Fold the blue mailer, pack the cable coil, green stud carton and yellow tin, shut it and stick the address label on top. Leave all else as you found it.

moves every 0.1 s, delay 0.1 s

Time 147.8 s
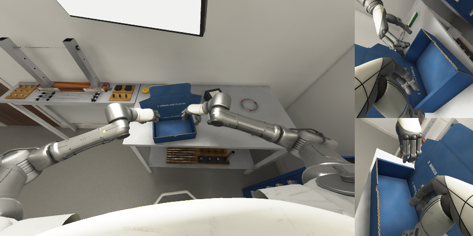C553 R520648353494600503413494549048t513519634i525583635m506583635r489584632e620605293 L460647353493591541404504473043t514479634i525419635m506420635r489419632e371603273 E494553

R525497491501503502500 L486497478493486492500m500499500
R525497491501503502500 L487497478493486492500
R525497490501502502500 L487497478493486492500
R526497490501502502500 L486497478493486492500
R526497490501503502500 L487497478493486492500
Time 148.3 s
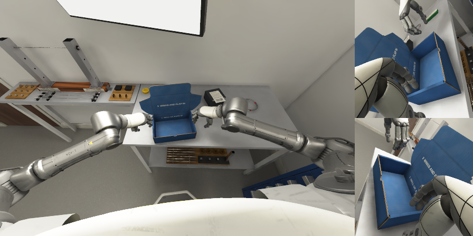C553 R534646348490599505416489553048t513519634i525583635m506583635r489584632e632600282 L453646341499596527416514448048t513482634i525417635m507417635r489416632e367607257 E494553

R525497490501503502500 L487497478493485492500
R525497491502503502500 L486497478493485492500
R525497491502502502500 L486498477492486491500
R523497491501502502500 L488498479493487492500
R514498494 L493498487496492496500
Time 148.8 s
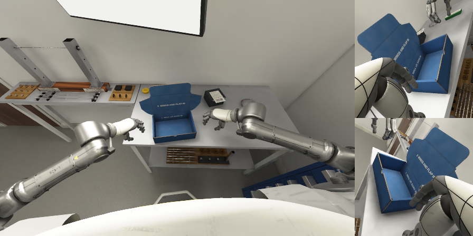C553 R548645344487599509419484557048t513519634i525583635m506583635r489584632e642591269 L446644329509598515436517425048t513482634i525417635m507417635r489416632e364609241 E494553

R505500497500501500500
L499500500500500500500
hold
hold
hold
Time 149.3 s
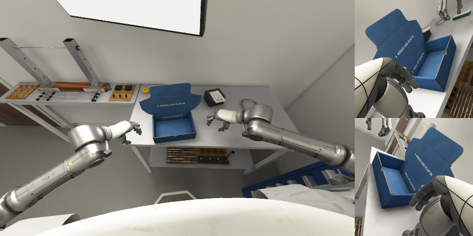C553 R551644343486599509420483558048t513519634i525583635m506583635r489584632e644589266 L444644326513599512442517420048t513482634i525417635m507417635r489416632e364610236 E494553

hold
L500500498
R501499499 L499499498
L499499498
hold
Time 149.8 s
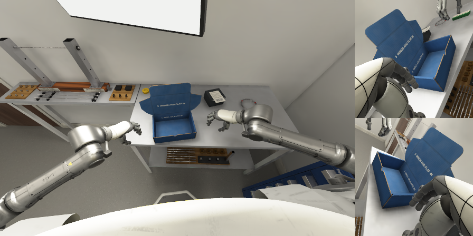C553 R551644342486599509420483558048t513519634i525583635m506583635r489584632e644588266 L444644326512599512442517420048t513482634i525417635m507417635r489416632e363609236 E494553

hold
hold
Re502491506
Re506475514
Re507465519
Re505464520
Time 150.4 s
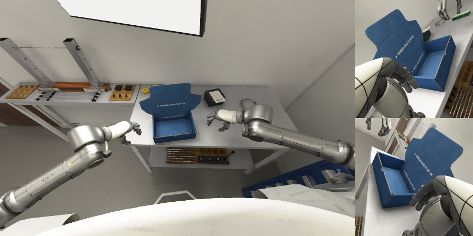C553 R551644342486599509420483558048t513519634i525583635m506583635r489584632e645583268 L444644326512599512442517420048t513482634i525417635m507417635r489416632e363609236 E494553

Re503467519
Re501471518
Re498475518
Re497477517
Re497479515
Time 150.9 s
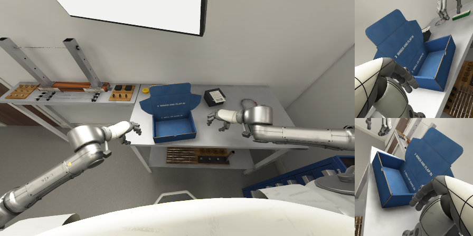C553 R552644342486599510420483558048t513519634i525583635m506583635r489584632e646566278 L444644325512599512442517420048t513482634i525417635m507417635r489416632e363609236 E494553

Re497482513
Re497484512
hold
hold
hold
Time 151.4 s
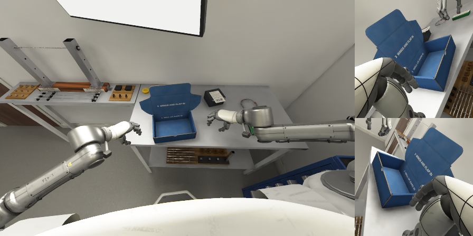C553 R552644342486599510420483558048t513519634i525583635m506583635r489584632e645558284 L444644325512599512442517420048t513482634i525417635m507417635r489416632e363609236 E494553

hold
B505494502
B513482505
B522469508
R505503503 B529461510
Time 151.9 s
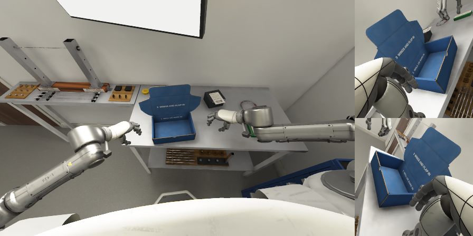C553 R552644343486599510420483558048t513519634i525583635m506583635r489584632e646559284 L445644326513598512442518421048t513482634i525417635m507417635r489416632e364610237 E494553

B531458511
B528462510
B522470508
B513482505
hold
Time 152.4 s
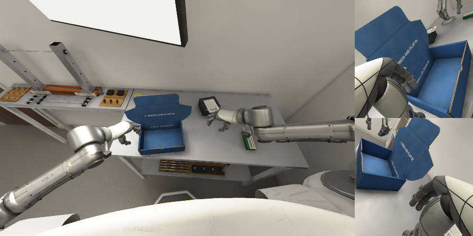C553 R551645342485599509420483558048t513519634i525583635m506583635r489584632e643558281 L443644325512599512442516420048t513482634i525417635m507417635r489416632e361609233 E494553

hold
hold
hold
hold
hold
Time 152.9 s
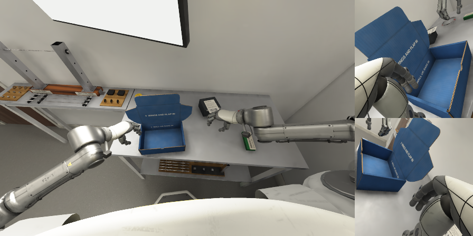C553 R552644343486599509420483558048t513519634i525583635m506583635r489584632e646558284 L444644326513598512442517420048t513482634i525417635m507417635r489416632e364609236 E494553

hold
hold
hold
hold
hold
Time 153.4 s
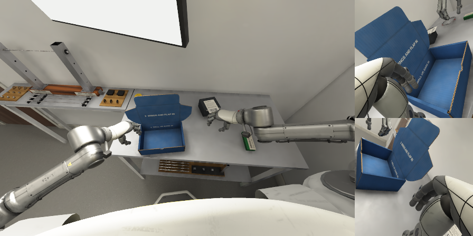C553 R552644342486599509420483558048t513519634i525583635m506583635r489584632e645558284 L444644325512599512442517420048t513482634i525417635m507417635r489416632e363609236 E494553

hold
hold
hold
Re500500501 Le499502503
hold
hold
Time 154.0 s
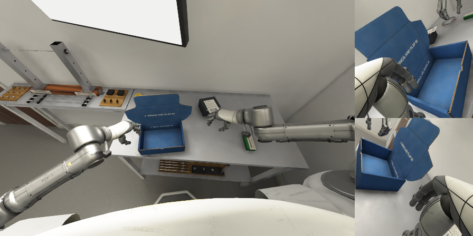C553 R552644342486599509420483558048t513519634i525583635m506583635r489584632e645557284 L444643325512599512442517420048t513482634i525417635m507417635r489416632e363609236 E494553

Re500500501 Le499502503
hold
Re500501501 Le498504504
hold
Re500501501 L500499499e498504504
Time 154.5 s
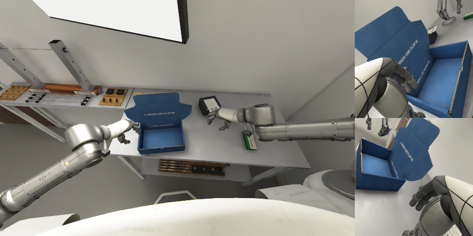C553 R552641342486599509420483558048t513519634i525583635m506583635r489584632e645555284 L444641325512599512442517420048t513482634i525417635m507417635r489416632e362608237 E494553

Re500500501 Le498504504
R500499499e500501501 Le498505504
Re500500501 Le498504504
Re500501501 Le497504505
hold
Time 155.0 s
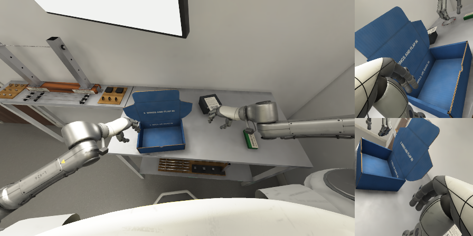C553 R552637342486599509420483558048t513519634i525583635m506583635r489584632e646552284 L444637325512599512442517420048t513482634i525417635m507417635r489416632e361606238 E494553

Re500501500 Le498504504
Re500501500 Le498505505
Re500501500 Le489492511
L501499500e477464520
Re500501501 Le471442527
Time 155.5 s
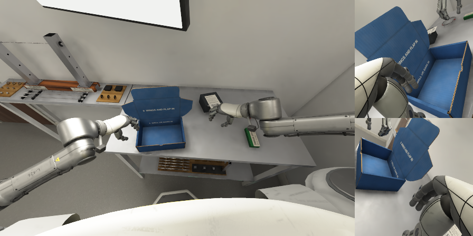C553 R552632342486599509420483558048t513519634i525583635m506583635r489584632e646547283 L444632326512599512442517420048t513482634i525417635m507417635r489416632e359601241 E494553

Re500501500 L499499499e476440527
Le484449523
Re500501500 L499499498e491459519
Re500501500 Le495466516
Re499501500 Le497473514
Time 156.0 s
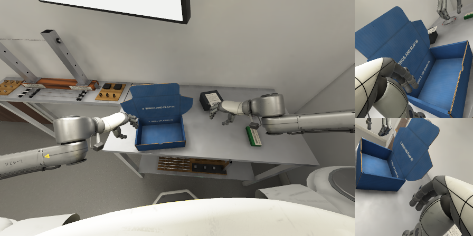C553 R552628342486599509420483558048t513519634i525583635m506583635r489584632e646544283 L444628325512599512442517420048t513482634i525417635m507417635r489416632e348571253 E494553

Le499477513
Le500480511
L499499499e501483509
Le501488507
Le501489506
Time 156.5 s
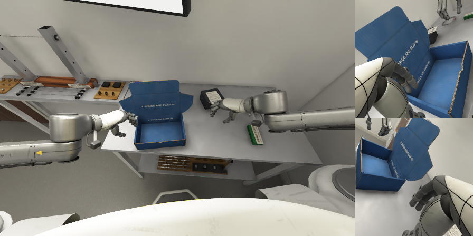C553 R552624342486599509420483558048t513519634i525583635m506583635r489584632e646540282 L444624325512599512442517420048t513482634i525417635m507417635r489416632e348555259 E494553

Le501489507
hold
Le501494504
hold
L500500499e501495504
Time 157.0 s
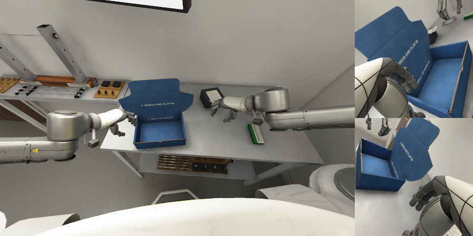C553 R552622342486599509420483558048t513519634i525583635m506583635r489584632e646538282 L444622325512599512442517421048t513482634i525417635m507417635r489416632e348548261 E494553

Le500496503
hold
hold
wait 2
Rt500499500i500502500m500498500
Rt499492501i498509502m499487494r500493498
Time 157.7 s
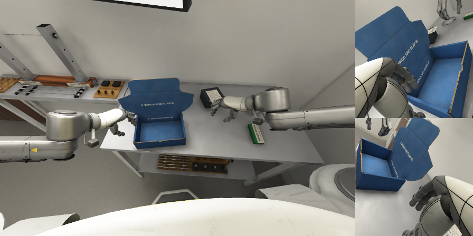C553 R552622342486599509420483558048t513519634i525583635m506583635r489584632e646538281 L444622325512599512442517421048t513482634i525417635m507417635r489416632e348546262 E494553

Rt497482501i495520501m499470474r499471483
Rt496476499i494523499m500470459r500462461
Rt497480498i494518497m501482458r501472448
Rm501494477r502490461
Rm501497491r501501484
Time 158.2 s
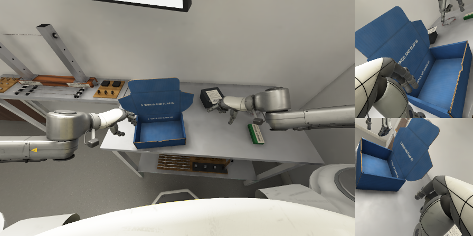C553 R552622342486599509420483558072t509492634i518611635m506548588r489542582e646538281 L444622325512599512442517421048t513482634i525417635m507417635r489416632e348546262 E494553

Ri499500500m500499495r500501495
Rt500502501m500500496r500500498
R511501503500503500500t501506501i500496501
R528502511499507499500t501509501i500493501
R539503515498510498500t502509500i500491500
